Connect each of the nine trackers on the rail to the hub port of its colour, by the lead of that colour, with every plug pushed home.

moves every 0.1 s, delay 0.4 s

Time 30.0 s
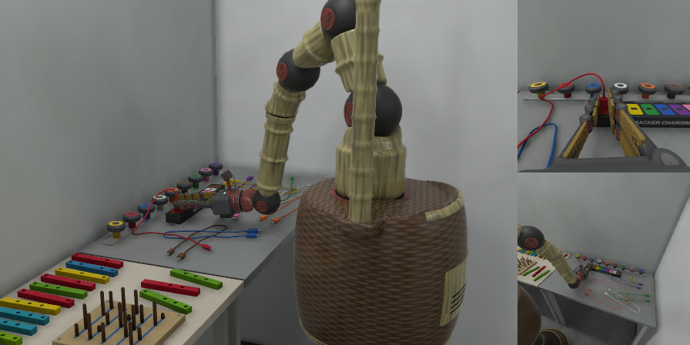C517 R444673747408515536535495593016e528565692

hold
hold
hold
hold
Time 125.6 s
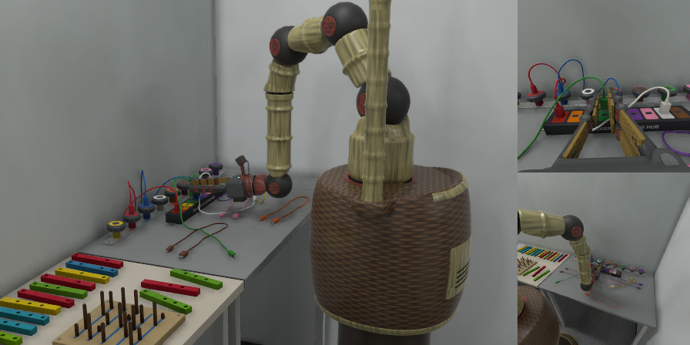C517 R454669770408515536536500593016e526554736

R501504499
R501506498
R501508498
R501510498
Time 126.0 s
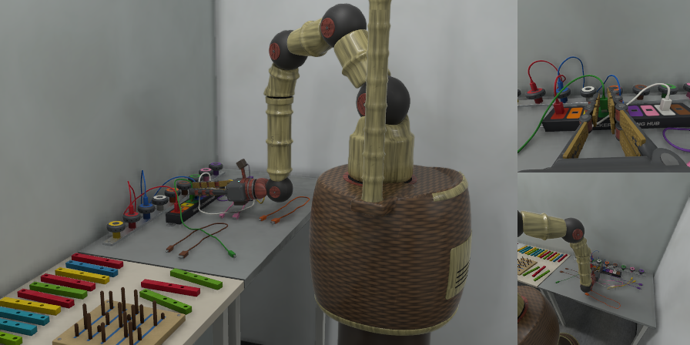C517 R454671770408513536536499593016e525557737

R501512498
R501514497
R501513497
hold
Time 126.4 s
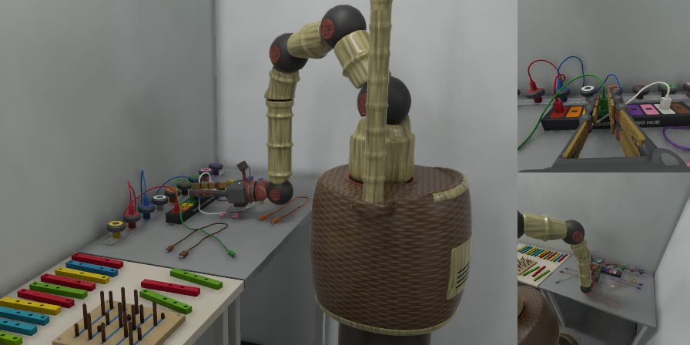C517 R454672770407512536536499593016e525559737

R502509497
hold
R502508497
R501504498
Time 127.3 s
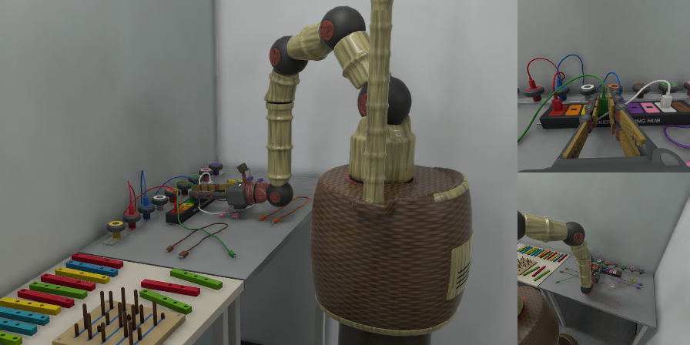C517 R454673770407512536536499593016e525561738

hold
R502498498
R512495495
R525491490500500499500
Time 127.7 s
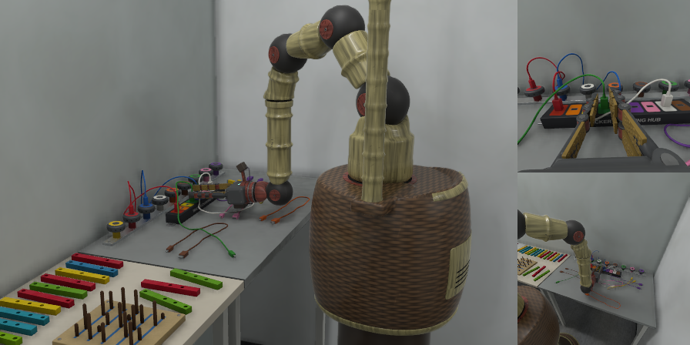C517 R454673770408514536536500593023e525560737

R542482483499500496500
R552474477497497492500
R543468472496487488500
R525469469496475484500
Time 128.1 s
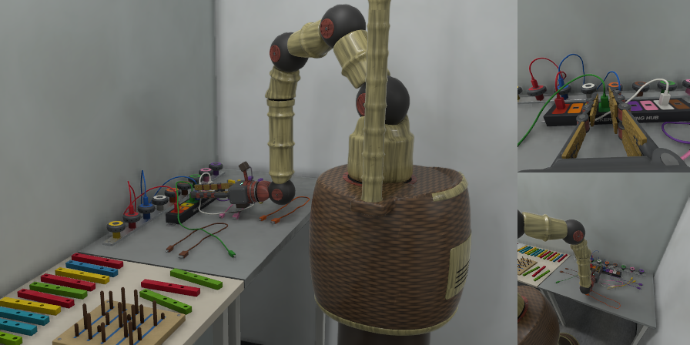C517 R457672769408514536536500593023e526559738

R509475471498467483500
R502483475500463484500
R498489479501461486500
R497491481503460488500
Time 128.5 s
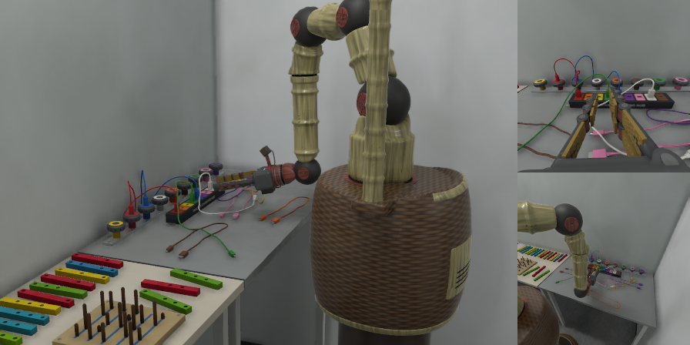C517 R474663760407525529530500596023e540542738

R497492481504459489500
R496493481506458490500
R494493480507457491500
R493493478509456492500
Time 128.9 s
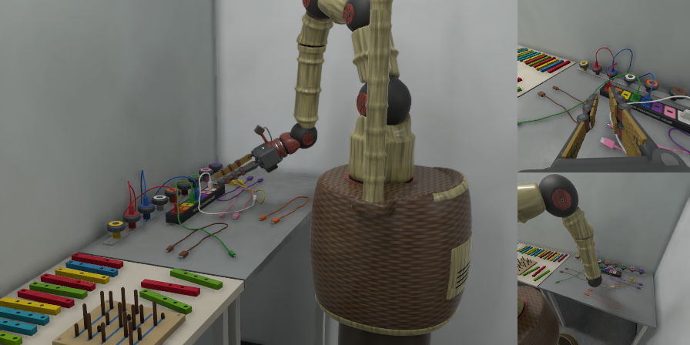C517 R476655749415547477474499596023e548523738

R493494477510456493500
R492494476511456495500
R492495474511455496500
R492495473512455498500
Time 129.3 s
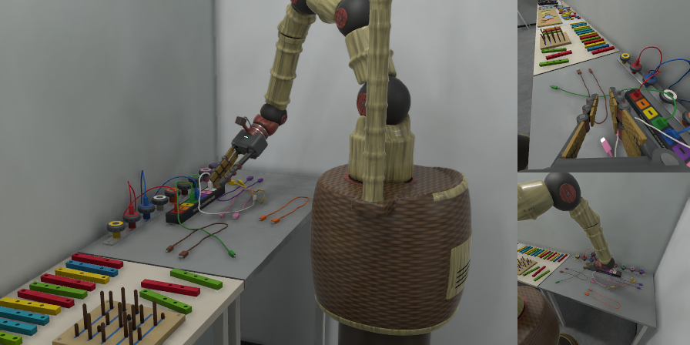C517 R474653742443559443429499570023e539520738

R493495472512455500500
R494494471512456502500
R495495471511456504500
R495495470510455506500
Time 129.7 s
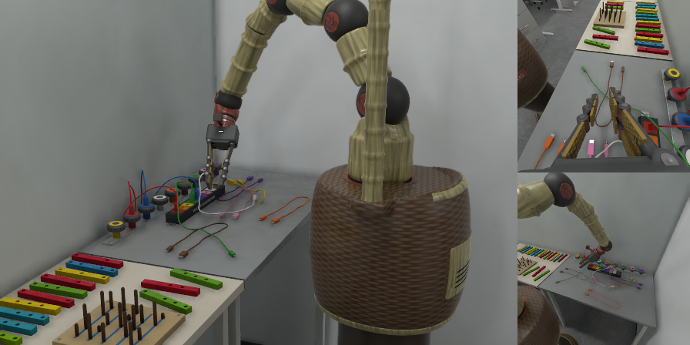C517 R471651731495573432400499506023e523520730

R497496470509455508500
R498496470508455509500
R500496471506455510500
R500495471505455511500
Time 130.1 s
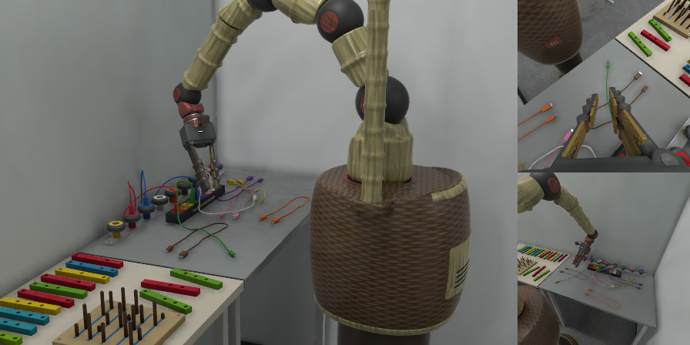C517 R469650721527582450412499452023e511516714

R500496471503454512500
R501496471501454512500
R502497472498454512500
R502497473496454512500
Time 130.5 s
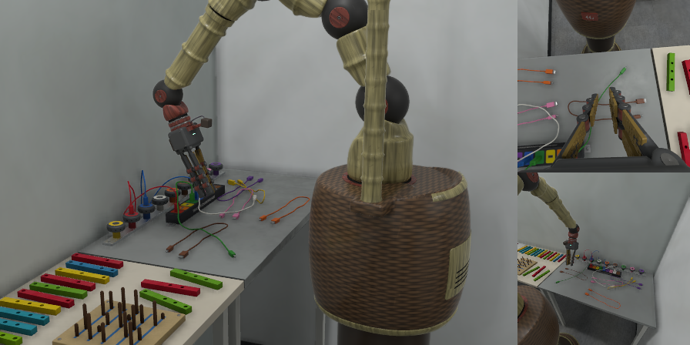C517 R468649707538592487469500405023e509508694

R503497475494454511500
R502497476493455510500
R502498477491457508500
R501498478491459506500
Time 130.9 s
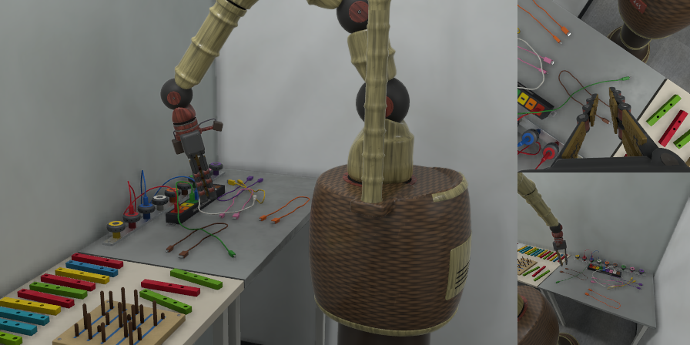C517 R468648695522597508535500406023e516499678

R501498480491461504500
R501498479491462503500
R502499477490461501500
R503499473490460500500
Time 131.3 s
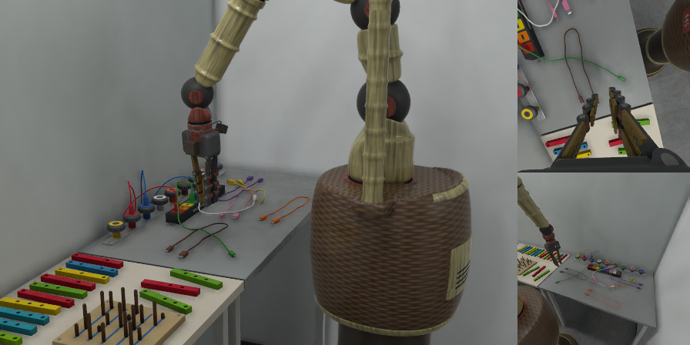C517 R468648684503600506585500447023e526493673

R503499465490461499500
R504499458491463498500
R506499460494474499500
R506499469496487499500
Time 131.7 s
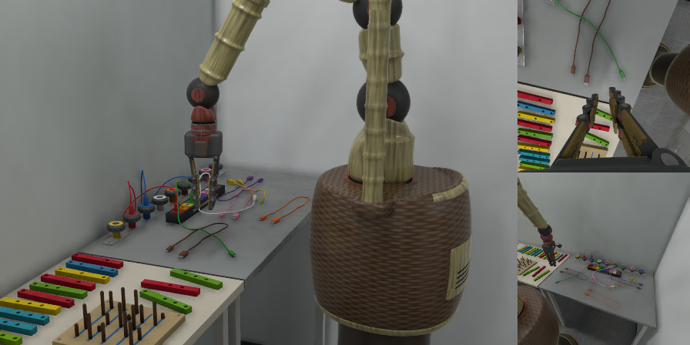C517 R468648675500600493600500501023e528492672

R505498483
R502498495499499500500
hold
hold
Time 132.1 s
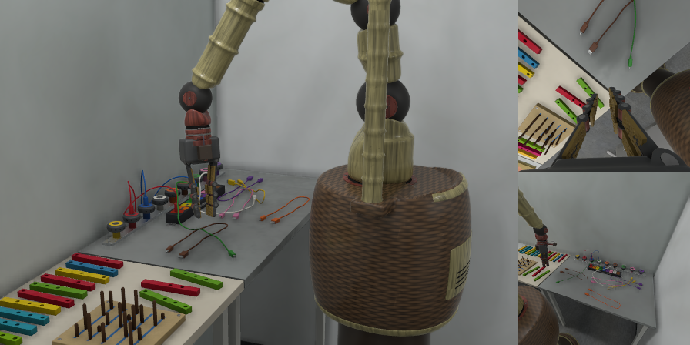C517 R469648661507599486591500542023e526494668

hold
R502498500
hold
R503498501
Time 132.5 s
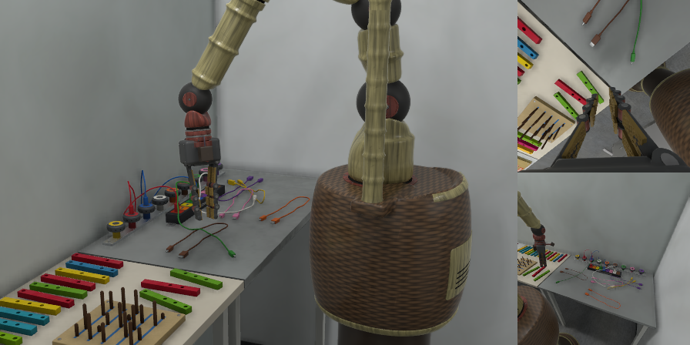C517 R470648656508598485589500546023e526494666

hold
hold
hold
B501496500
B503484500
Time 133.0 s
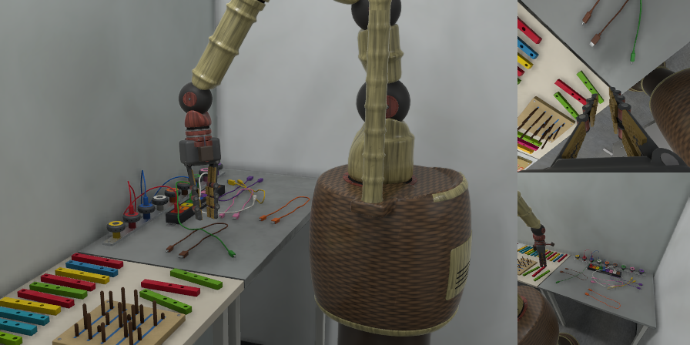C517 R471648656508598484589500546023e526494666

B506469500
B508456500
B510449500
B510450500
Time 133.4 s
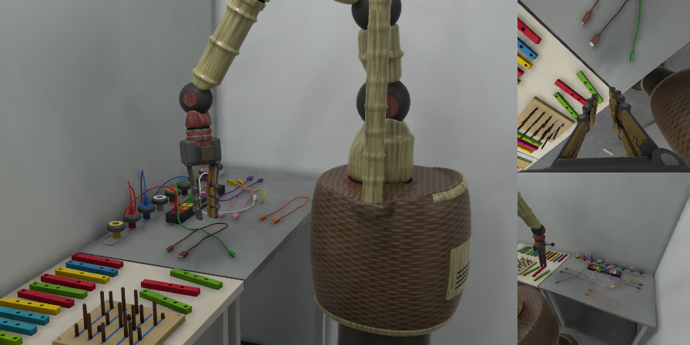C517 R471648657508598485589500546023e526494667

B508459500
B505474499
B502489499
hold
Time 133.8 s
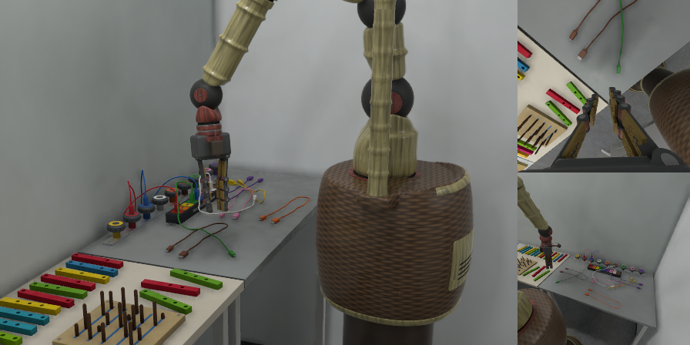C517 R477648673508598484589500546023e533493683

hold
hold
hold
hold
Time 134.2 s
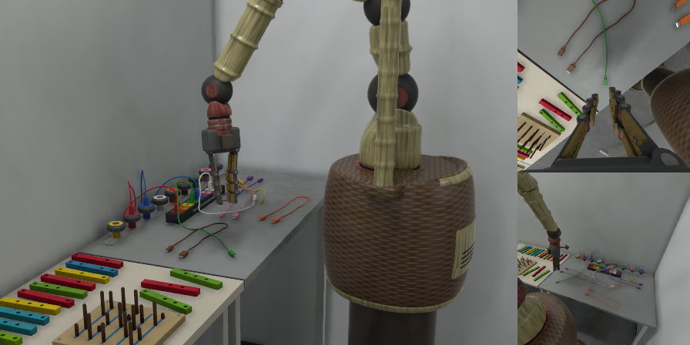C517 R482648685508598484589501545023e537494694

hold
hold
R500507499
R500516500
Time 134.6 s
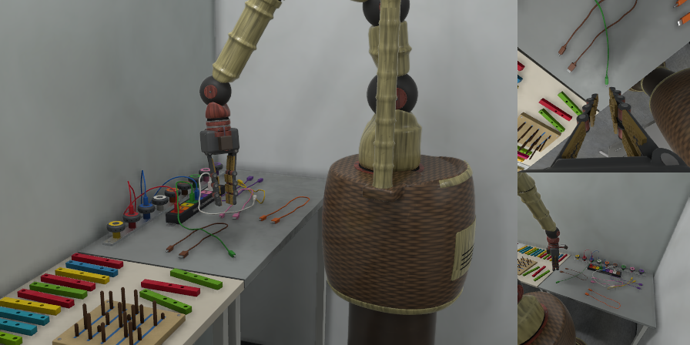C517 R481648684508598484589500546023e537494694

R501530500
R500539500
R501545500
R501542500
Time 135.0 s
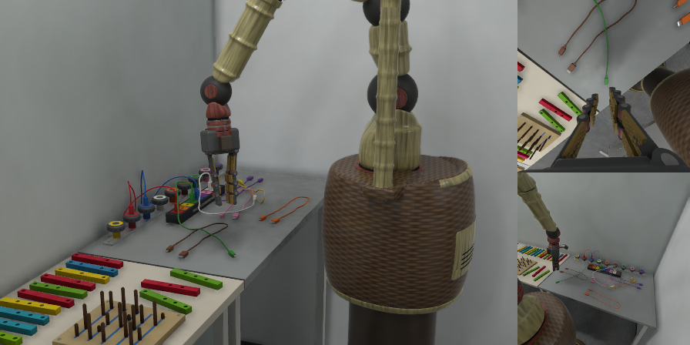C517 R481649684508598484589500545023e536494694

R502532500
R502521501
R502510501
hold
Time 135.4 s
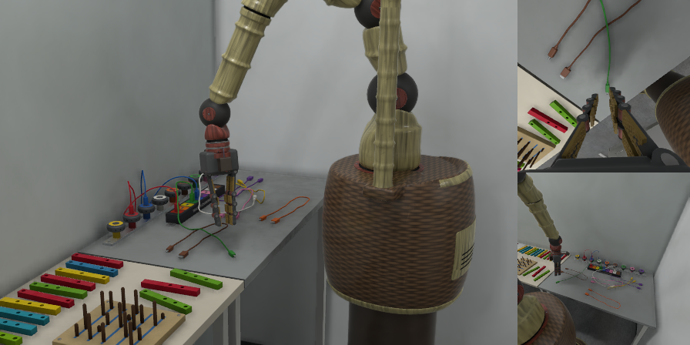C517 R480665684508598484589500545023e525504694

R501499500
hold
hold
hold
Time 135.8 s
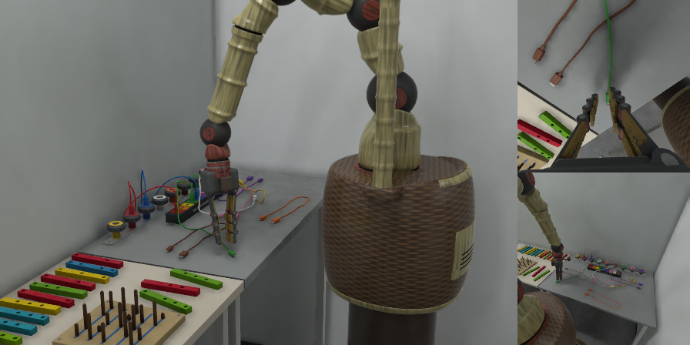C517 R481676684508598484589500545023e519512694

hold
R503498501500501500500
R505499501
R506500501500502500500
R507502501500502500500
R506506501499502500500
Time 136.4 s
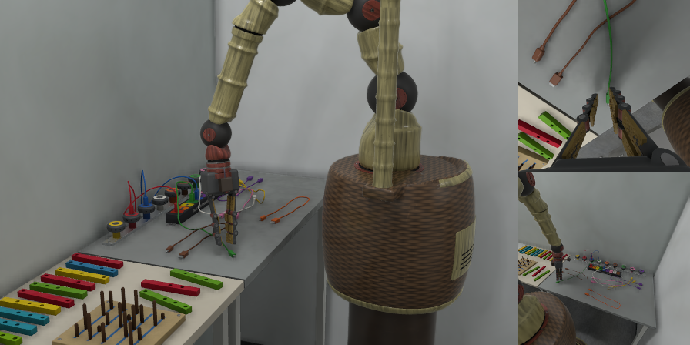C517 R481676684508598484589500545023e519512694

R506509501
R504511501500501500500
R502510500
R501507500
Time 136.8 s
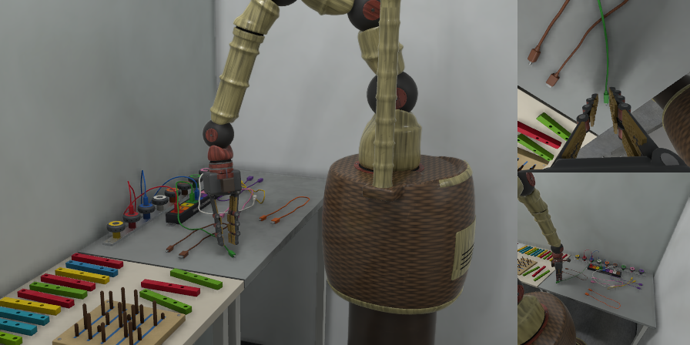C517 R483676684508598484590500543023e519512695

R501504500
hold
hold
R502501500500500500477
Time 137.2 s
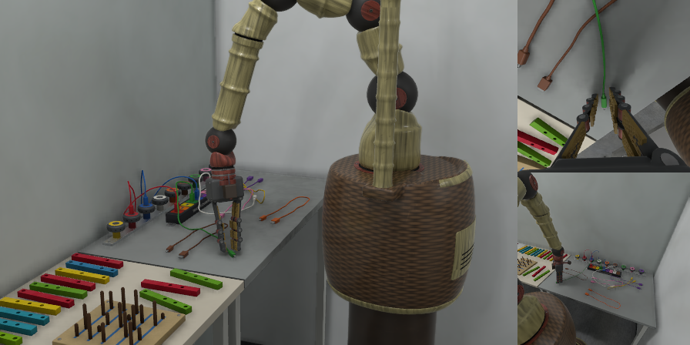C517 R484681684508598484591500542023e517515695

hold
hold
hold
R501501500
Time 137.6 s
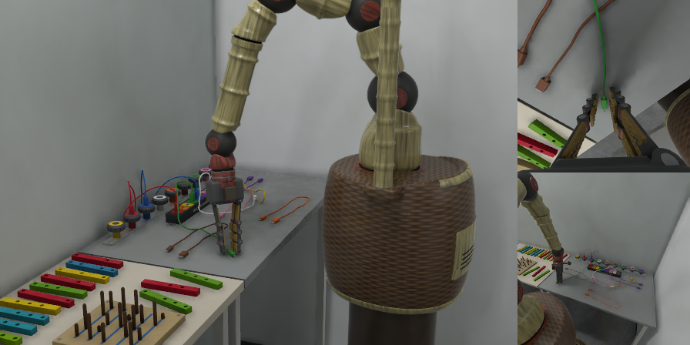C517 R484682684508598484591500542023e517516695

hold
hold
hold
hold
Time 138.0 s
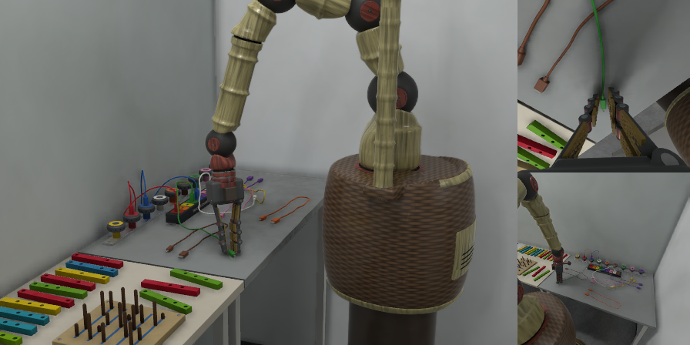C517 R484682684508598485591499542014e516516695

hold
R500490500
R500478501
R500461509500500501500
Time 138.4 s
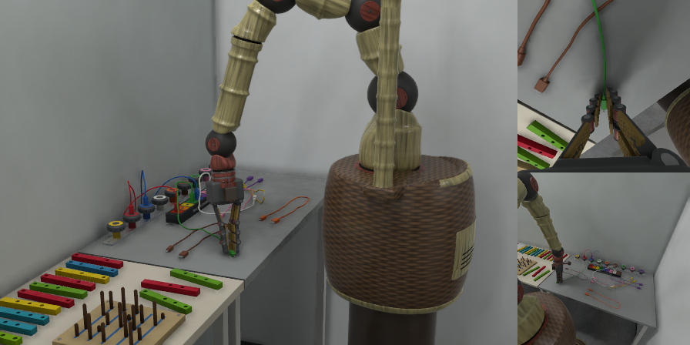C517 R484682684508598485591499542011e516516695

R499451519502499501500
R496449533506499502500
R493455545510499504500
R491464553514499506500
